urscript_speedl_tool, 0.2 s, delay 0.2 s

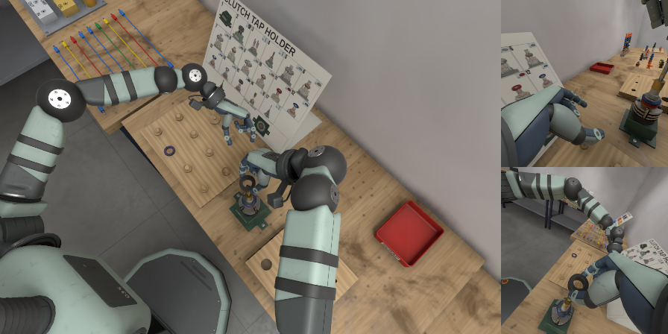R -22 596 208, -38 89 -26, -57 0 82, 17, tips 13 19 105, 12 59 105, 5 38 53, -8 37 47. L -46 710 370, 10 71 -70, -99 0 -14, 31, tips 13 -9 104, 13 -70 105, 6 -36 62, -8 -34 56. Base. Camera 847, -3 93 38, 100 3 0

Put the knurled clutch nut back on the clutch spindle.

speedl(in_tool([-0.058, 0.003, 0.102, 0.13, -0.03, -0.30]), a=5) # right
rq_move(248) # right
set_thumb([0.000, 0.000, 0.000]) # right
set_index([0.000, 0.000, 0.000]) # right
set_middle([0.000, 0.000, 0.000]) # right
set_ring([0.000, 0.000, 0.000]) # right
speedl(in_tool([0.000, 0.000, 0.000, 0.00, 0.00, 0.00]), a=5) # left
rq_move(156) # left
set_thumb([0.000, 0.000, 0.000]) # left
set_index([0.000, 0.000, 0.000]) # left
set_middle([0.000, 0.000, 0.000]) # left
set_ring([0.000, 0.000, 0.000]) # left
set_base([0.000, 0.000, 0.00])
